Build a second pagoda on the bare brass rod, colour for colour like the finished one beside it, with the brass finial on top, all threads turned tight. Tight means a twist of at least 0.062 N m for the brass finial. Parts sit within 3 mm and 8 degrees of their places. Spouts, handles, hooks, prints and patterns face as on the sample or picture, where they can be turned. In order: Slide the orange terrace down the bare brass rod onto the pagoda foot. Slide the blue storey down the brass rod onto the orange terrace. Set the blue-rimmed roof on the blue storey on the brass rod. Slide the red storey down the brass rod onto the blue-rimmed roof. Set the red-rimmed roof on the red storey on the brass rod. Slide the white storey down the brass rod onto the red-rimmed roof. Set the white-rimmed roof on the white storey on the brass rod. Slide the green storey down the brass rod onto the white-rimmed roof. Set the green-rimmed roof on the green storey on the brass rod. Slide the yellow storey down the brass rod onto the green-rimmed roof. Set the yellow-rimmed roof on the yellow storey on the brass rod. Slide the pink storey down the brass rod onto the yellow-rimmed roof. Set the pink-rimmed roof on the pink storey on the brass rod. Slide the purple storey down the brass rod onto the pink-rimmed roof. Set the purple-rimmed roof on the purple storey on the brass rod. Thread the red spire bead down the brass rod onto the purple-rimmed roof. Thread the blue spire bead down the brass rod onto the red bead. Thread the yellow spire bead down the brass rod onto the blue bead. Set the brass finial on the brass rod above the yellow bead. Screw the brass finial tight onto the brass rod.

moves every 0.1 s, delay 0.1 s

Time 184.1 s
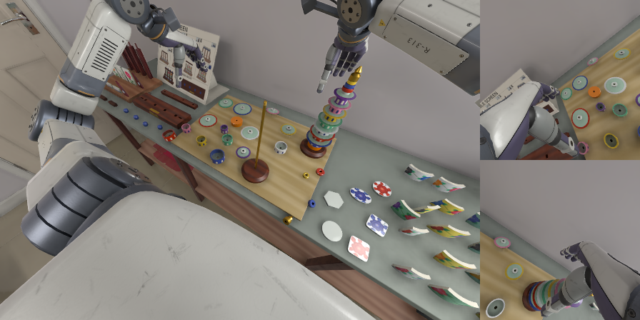C555 R560563366501600500556499583096t515488623i521606624m504606625r487607622l472604602e588529274 L457567380500600500444500417096t515512623i521394624m504394625r487393622l472396602e389568322 E534555

hold
R500497500 L500496500
R500493500 L500491500
R500486500 L500480500
R500480500 L500470500
R500479500 L500468500
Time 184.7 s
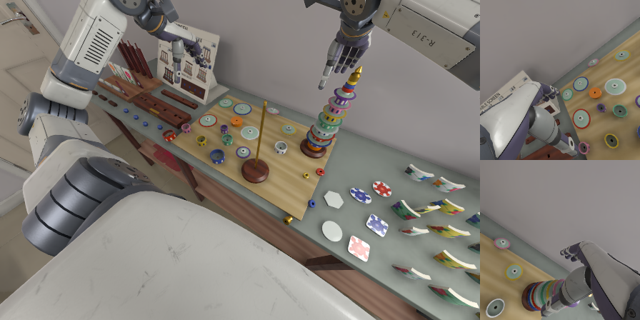C555 R560559366501600500556500583096t515488623i521606624m504606625r487607622l472604602e587528274 L457562380500600500443500417096t515512623i521394624m504394625r487393622l472396602e388563322 E534555

R500483499 L499475499
R499490499 L500485499
Le497479492
hold
hold
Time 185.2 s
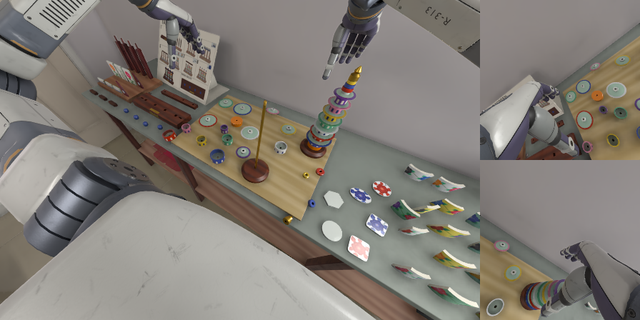C555 R560553366501600500556499583096t515488623i521606624m504606625r487607622l472604602e586524274 L457553380500600500444500417096t515512623i521394624m504394625r487393622l472396602e382540316 E534555

hold
R500499500 L500499500
R501494500e500494500 L500494500e500495501
R501486500e501486500 L500486500e500487501
R500477500e501478500 L500477500e500477500
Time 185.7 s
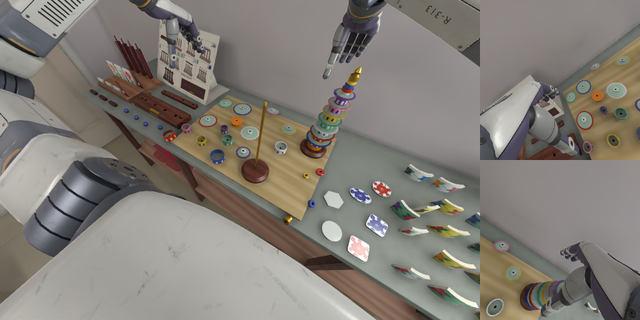C555 R560553366501600500556500583096t515488623i521606624m504606625r487607622l472604602e585525274 L457553380500600500444500417096t515512623i521394624m504394625r487393622l472396602e382540316 E534555

R499473499e500474500 L500473500e500471499
R500473499e499473500 L500472500e500471499
R500477500e500477500 L500477500e500477500
R501485501e501483500 L500485500e500488502
R500494501
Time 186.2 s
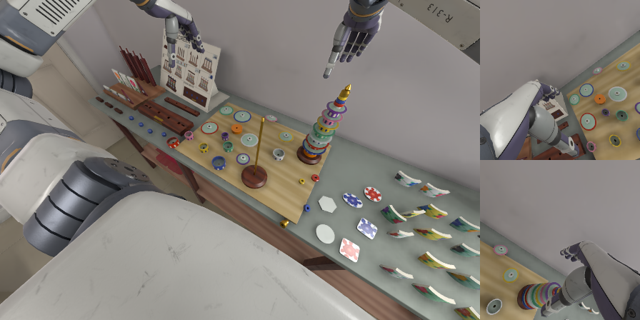C555 R560553366501600500556499583096t515488623i521606624m504606625r487607622l472604602e585525274 L457553380500600500444500417096t515512623i521394624m504394625r487393622l472396602e382539316 E534555

hold
hold
hold
hold
hold
B500505500
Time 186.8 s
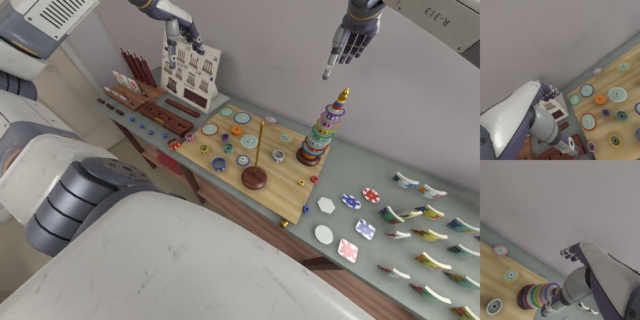C555 R560554366501600500556500583096t515488623i521606624m504606625r487607622l472604602e586524274 L457553380500600500444500417096t515512623i521394624m504394625r487393622l472396602e382540316 E534555

B500516500
B500531500
B500544500
B499554500
B499560500
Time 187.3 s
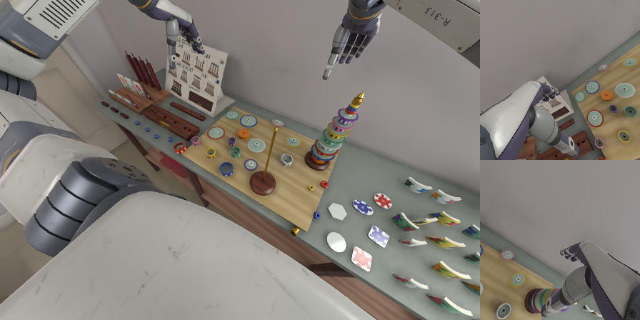C555 R560553366501600500556499583096t515488623i521606624m504606625r487607622l472604602e587524273 L457553380500600500444500417096t515512623i521394624m504394625r487393622l472396602e384540315 E534555

B500564500
B500565500
B499562500
B500554500
B500546500
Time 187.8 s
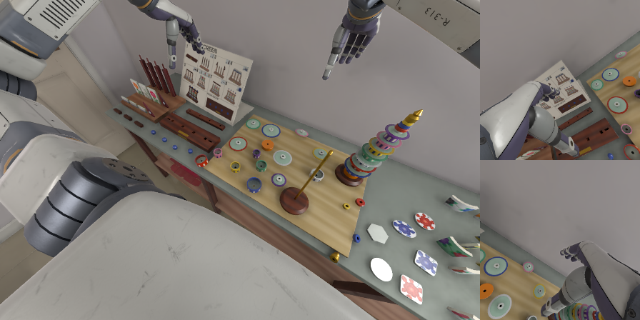C555 R560554366501600500556500583096t515488623i521606624m504606625r487607622l472604602e588524272 L457554380500600500444500417096t515512623i521394624m504394625r487393622l472396602e385540314 E534555

B499534500
B500521500
hold
hold
hold
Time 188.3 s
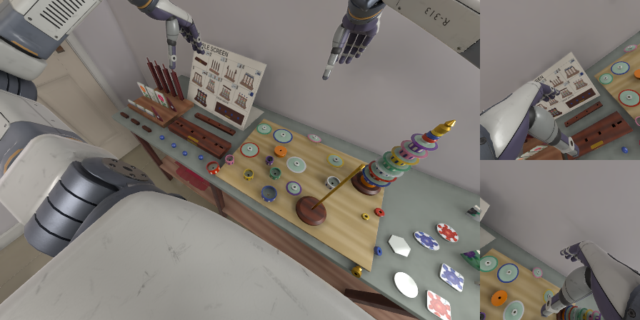C555 R560553366501600500556499583096t515488623i521606624m504606625r487607622l472604602e586524274 L457554380500600500444500417096t515512623i521394624m504394625r487393622l472396602e383540316 E534555

hold
hold
hold
hold
hold
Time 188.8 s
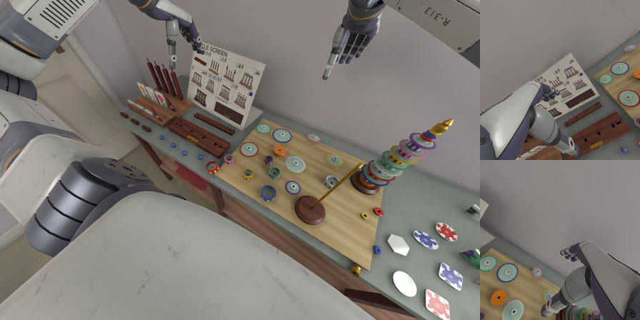C555 R560553366501600500556499583096t515488623i521606624m504606625r487607622l472604602e586524274 L457554380500600500444500417096t515512623i521394624m504394625r487393622l472396602e383540316 E534555

hold
hold
hold
E496500
E476498
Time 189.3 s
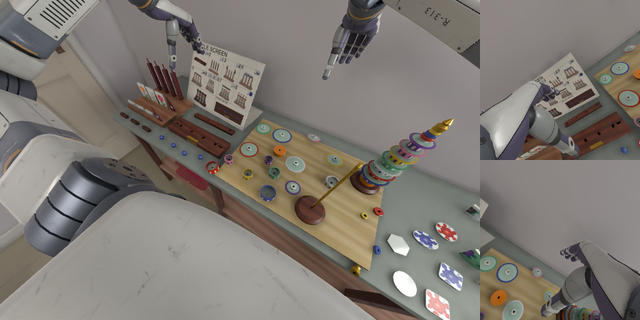C555 R560553366501600500556499583096t515488623i521606624m504606625r487607622l472604602e586524274 L457553380500600500444500417096t515512623i521394624m504394625r487393622l472396602e382540316 E534555

E445495
E413492
E393490
E393490
E413492
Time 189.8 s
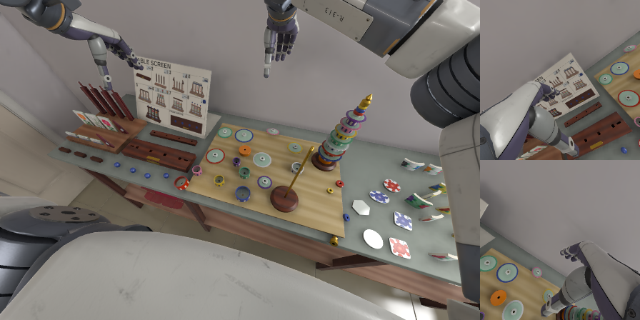C553 R510554380501600500524500597096t515488623i521606624m504606625r487607622l472604602e565525302 L408554357500600500475500403096t515512623i521394624m504394625r487393622l472396602e360540272 E514553

hold
hold
hold
hold
hold
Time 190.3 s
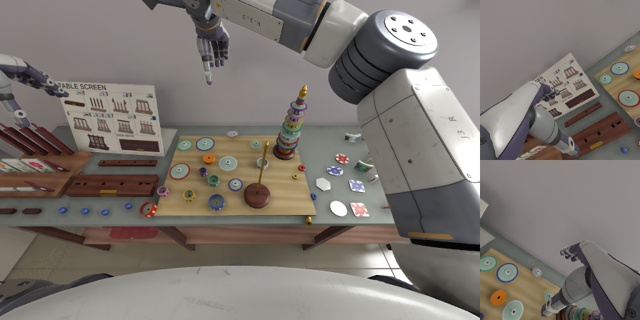C552 R474554378501600500501499600096t515488623i521606624m504606625r487607622l472604602e547525317 L381554333500600500499500400096t515512623i521394624m504394625r487393622l472396602e354541238 E500552

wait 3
L505503501500500498500
L514507502501501494500e499508502
L528513503501502490500e499513505
L541516503501503486500e498519508
L554518502500504482500e499522511
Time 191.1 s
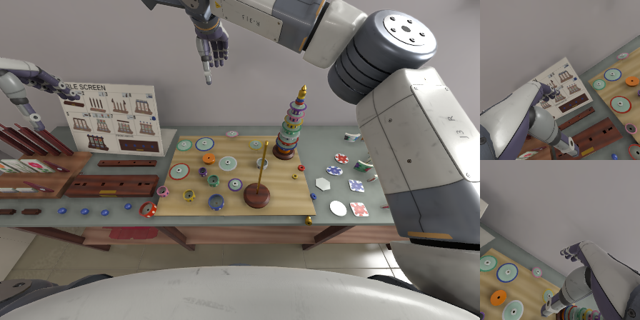C552 R474554378501600501500499600096t515488623i521606624m504606625r487607622l472604602e546525317 L388558333509600501498501400096t515512623i521394624m504394625r487393622l472396602e354543239 E500552

Re500501500 L564516501500506479500e500524515
L570513498499507479500e500522520
L570508494498508481500e501519521
L563505491497508484500e503513521
L550503491497506487500e502509515
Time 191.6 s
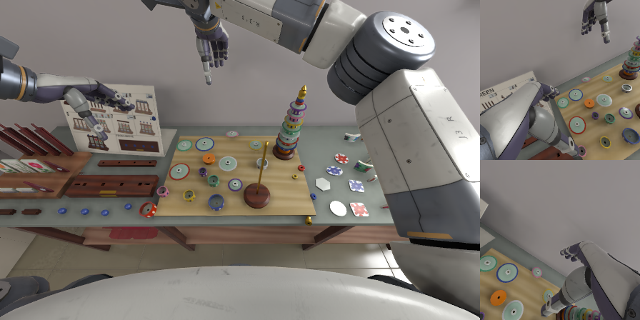C552 R474555378501600501500499600096t515488623i521606624m504606625r487607622l472604602e546526317 L421564332540591496487501401096t515512623i521394624m504394625r487393622l472396602e354554246 E500552

L534501493498504491500e502505511
L516501496499502496500
L505500498
hold
hold
hold
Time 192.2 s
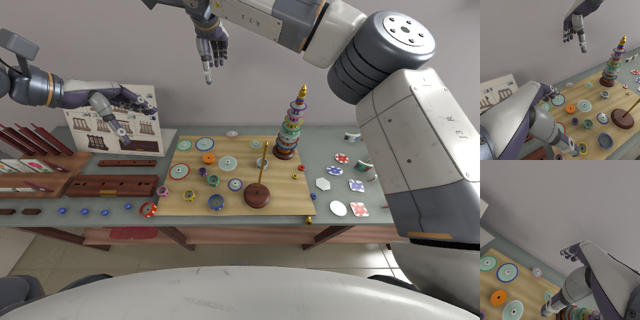C552 R474554378501600500500500600096t515488623i521606624m504606625r487607622l472604602e546526317 L433564329549587492482500402096t515512623i521394624m504394625r487393622l472396602e355557252 E500552

Lm500502500
Li498500500m500519499r500511501l500502501
Li496500500m500544485r500542494l502524507
Li495500500m502554462r502563467l506554496
Lm502539457r503549448l507560468
Li498500500m502516470l505537455
Ll501510466
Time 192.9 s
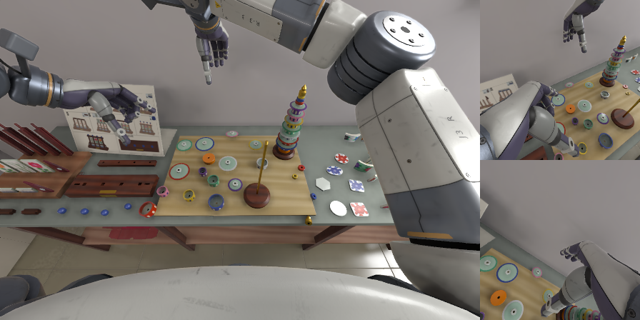C552 R474554378501600500500500600096t515488623i521606624m504606625r487607622l472604602e546526317 L433564329549587492482500402073t515512623i516396624m506453590r489458589l477452596e355557251 E500552

Lm500501494l500500486
Lm500500496r500500498l500498495
Lm500500497r500499496l500499497
R499501499499500502500
R496502498498500505500 Lr500500498
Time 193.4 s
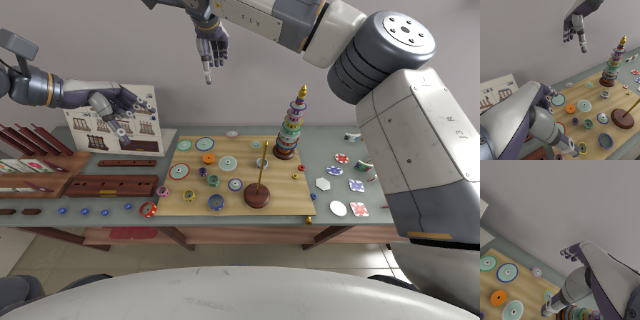C552 R474554378501600500500500600096t515488623i521606624m504606625r487607622l472604602e546526317 L433564329549587492482500402072t515512623i515394624m506456575r490460569l478461561e355557251 E500552

R494504496496501508500e505501501 Lr500500499
R491505494494501511500e506501501
R490505492492501514500e510502501
R487504490491502518500e512505502
R486503488489503521500e513506503
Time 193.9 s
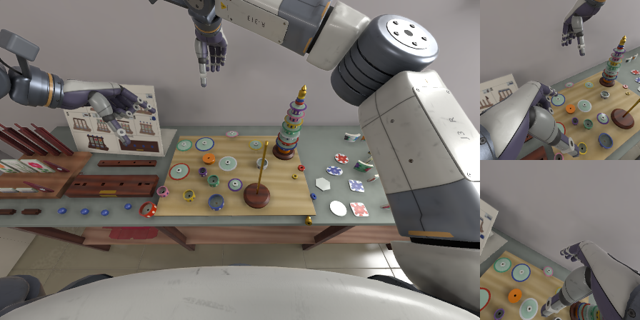C552 R470556376486599493501507600096t515488623i521606624m504606625r487607622l472604602e549527317 L433564329549587492482500402072t515512623i515394624m506456574r490460566l478461560e355557251 E500552

R484501486486504524500e516508502
R483497484483506527500e518509502
R483492483480507529500e518509502
R484487481477508531500e522511501
R486480482474510533500e524512500
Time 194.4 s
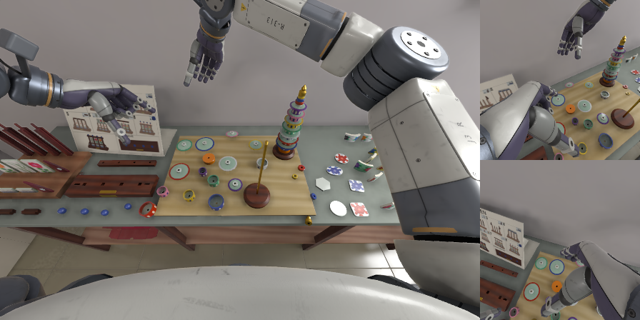C552 R461556369451584476501528596096t515488623i521606624m504606625r487607622l472604602e557530318 L433564329549587492482500402072t515512623i515394624m506456574r490460566l478461560e355557251 E500552

R489474483471512535500e525514500
R494467486467513536500e526514499
R500462489463514537500e528516498
R507457495459514537500e529517496 L500500500
R515455501456514537500e529517495
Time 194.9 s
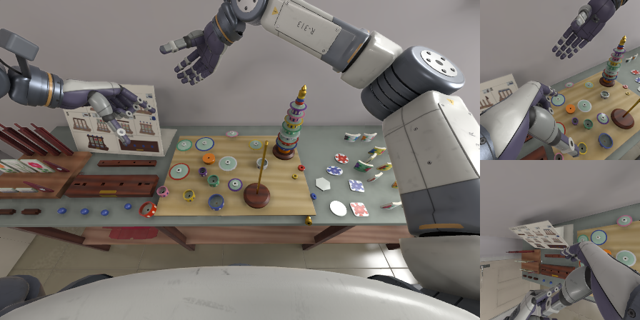C552 R454539360409518463486572568096t515488623i521606624m504606625r487607622l472604602e569537318 L433564329549587492482500402072t515512623i515394624m506456574r490460566l478461560e355557251 E500552

R524454508453514537500e530516493
R533456515450514536500e530517492
R541461522446513537500e531518490
R548469528444512536500e531518488
R554478532443511536500e530518487
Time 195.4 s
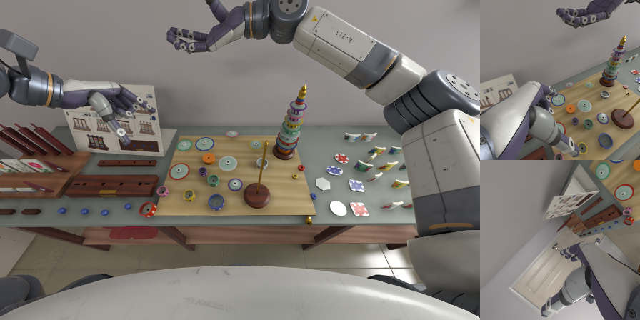C552 R467515366418443505444582508096t515488623i521606624m504606625r487607622l472604602e584545314 L433564329549587492482500402072t515512623i515394624m506456574r490460566l478461560e355557251 E500552

R558489534442510536500e530518485 Le500498500
R560501534441509536500e529516484
R562514533440508537500e529517482
R561523528440507537500
R561533522441507536500
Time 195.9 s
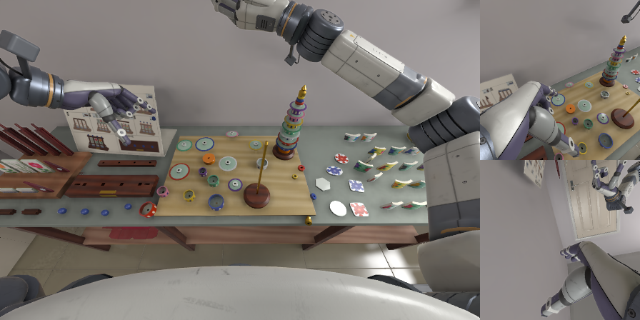C552 R497511385463449578407516467096t515488623i521606624m504606625r487607622l472604602e599552306 L433565329549587491482500402072t515512623i515394624m506456574r490460566l478461560e355556251 E500552

R564536514444508537500
R569536505448509537500
R570536495450510536500e532519465
R565536485453510533500e531514463
R556537476455509531500e528513462
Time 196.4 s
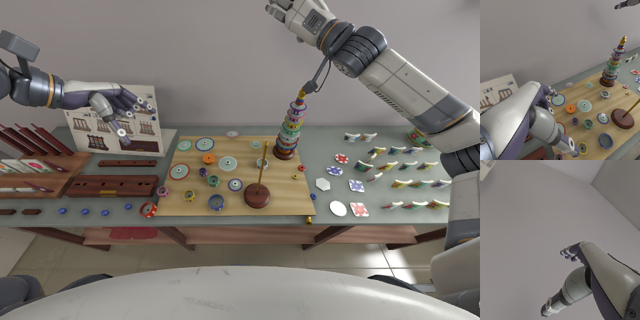C552 R530531391486523596421439503096t515488623i521606624m504606625r487607622l472604602e614561292 L433565329549587491482500402072t515512623i515394624m506456574r490460566l478461560e355556251 E500552

R546536468458508528500e525509462
R538534462459507525500e524504461
R530531457462506522500e520500464
R523527454464506519500e518499465
R517524453466505516500e515496468
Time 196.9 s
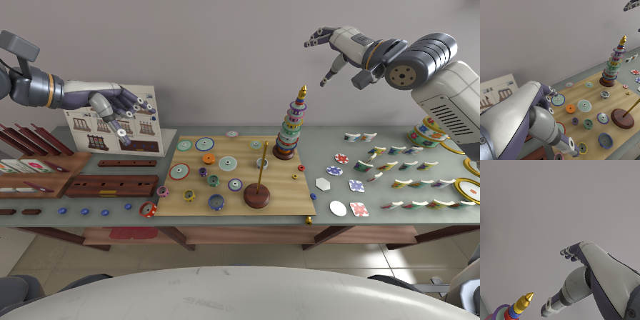C552 R553550374473574562459433562096t515488623i521606624m504606625r487607622l472604602e627564273 L433565329549587491482500402072t515512623i515394624m506456574r490460566l478461560e355556251 E500552

R513521452468505514500e512494471
R509517453470504511500e511493473
R506514455473503509500e508492477
R504512458476503507500e508491477
R502510461479502505500e506493481
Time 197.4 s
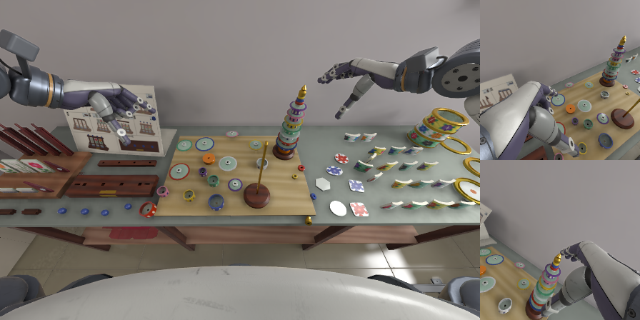C552 R558560349457588522478467592096t515488623i521606624m504606625r487607622l472604602e633561259 L433564329549587492482500402072t515512623i515394624m506456574r490460566l478461560e355556251 E500552

R502507465482502504500e504494484
R501505471484501503500e503493488
R501504476487501502500e502492490
R500503482490501501500e502495493
R500502487493501501500e500498497
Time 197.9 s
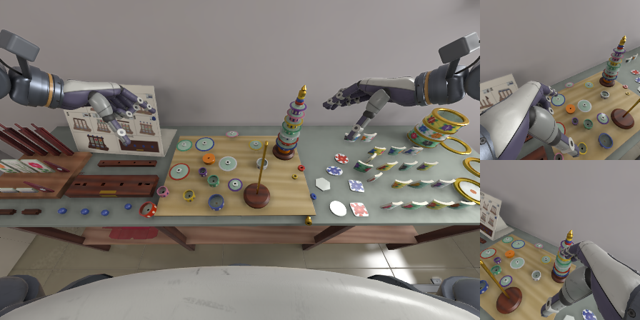C552 R559564332451587497482494598096t515488623i521606624m504606625r487607622l472604602e635557250 L433565329549587492482500402072t515512623i515394624m506456574r490460566l478461560e355556251 E500552

R500501493
hold
hold
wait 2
Ri499500500m500490500r500497501
Ri497500500m500466493r500476499l501488505
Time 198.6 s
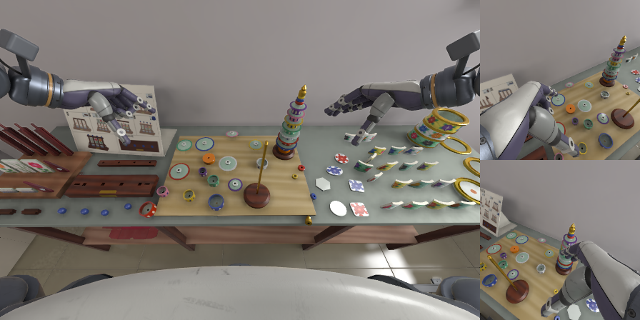C552 R559564328450586492483500599096t515488623i521606624m504606625r487607622l472604602e635556249 L433564329549587492482500402072t515512623i515394624m506456574r490460566l478461560e355556251 E500552

Ri495500500m501446471r501442481l504457504
Ri495500500m502453457r502441455l507438480
Rm501475463r502465451l505452456
Rr501491469l502480458
Rm501498493l500499477
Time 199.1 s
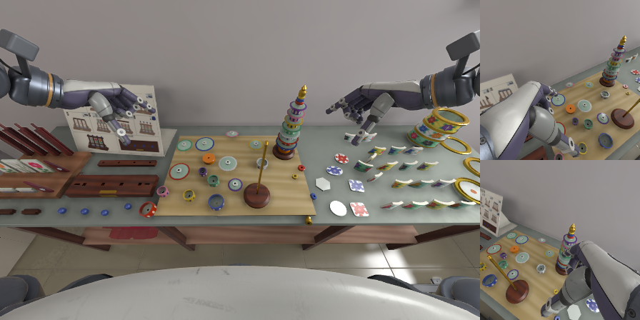C552 R559564328450586492483500599072t515488623i515605624m505545584r489540580l478540583e635556249 L433564329549587492482500402072t515512623i515394624m506456574r490460566l478461560e355556251 E500552

Rm501500495l501500495
Rr501500498l501500498
Rr501500498l501500498
Rr500500498l500501498
Rr500500498
hold
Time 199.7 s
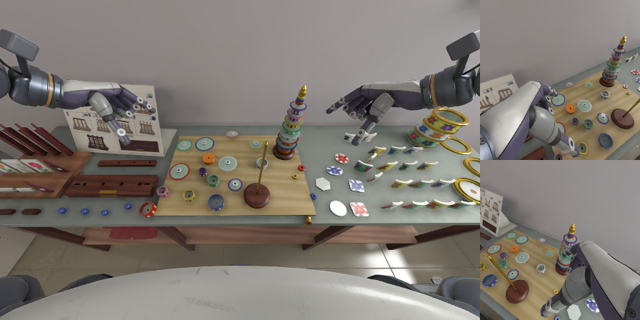C552 R559564328450586492483500599072t515488623i515605624m507544575r490540567l479539560e635556249 L433564329549587492482500402072t515512623i515394624m506456574r490460566l478461560e355556251 E500552

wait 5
R500501500 L500501500t500499500i500501500
R499504504499498501500 L502504503t500488502i500511502
R498510509498496503500 L504510506500501500500t500488501i500513501
R496520516497493507500 L509521512500502500500t500493501i500508501
R495529517497490510500 L513531518500503500500t500496500i500505500
R496537502496488512500 L516539523500503500500i500504500
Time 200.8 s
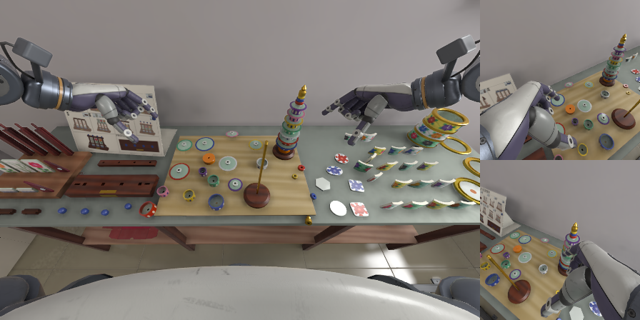C552 R558568331447584488478501598072t515488623i515605624m507544575r490540567l479539560e635559252 L435568331549587491481500402054t515501625i515407625m506456574r490460566l478461560e356559254 E500552

R497541483496487513500 L517542525500503501500t500484501i500516501m500500498r500500498l501500498
R497540470496487512500 L518544524500503501500t500495500i500505500m500500499r500500499l501500499
R497534469497489511500 L519544524500504501500t500501499i500496499m500500501r500500501
R498525478497492508500 L518545525500504501500m500500501r500500501l500500501
R499517487498495506500 L518546527500503501500i500495500
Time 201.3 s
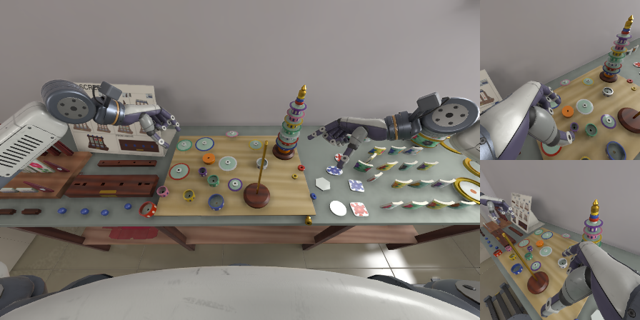C552 R555586324436571470458501591072t515488623i515605624m507544575r490540567l479539560e636558244 L443588343547587488475500403043t515493625i515415626m506456574r490460565l479461559e361572266 E500552

L518545526501503500500
R500502498 L519544525501503500500
L519544525501503501500
R500500499 L519545525500503501500
L517545525500503501500
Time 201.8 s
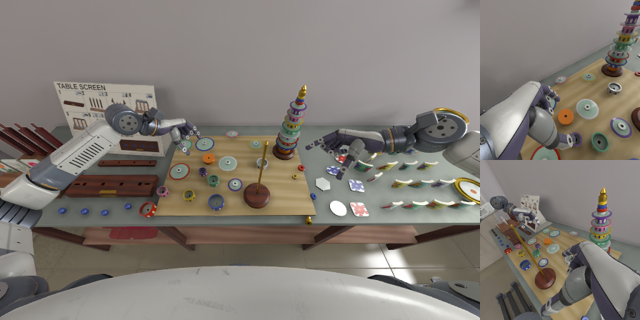C552 R555590320434567466454500589072t515488623i515605624m507544575r490540567l479539560e636556242 L452611355546588485469500405049t515497624i515410626m506456574r490460566l479461560e372585276 E500552

L515545522500503501500
L511541516
L507536509501501500500
L503527504
L501519501
